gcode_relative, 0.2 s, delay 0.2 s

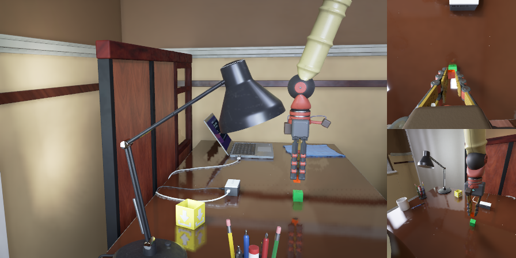R 436 301 847, 0 0 -100, 70 -72 0, 20. Camera -304 1208 1187, 82 -55 -17, -56 -83 -1

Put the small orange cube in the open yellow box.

G91 G1 X8.0 Y48.2 Z3.7 A-0.1 B-0.2 C-2.7 S14.6
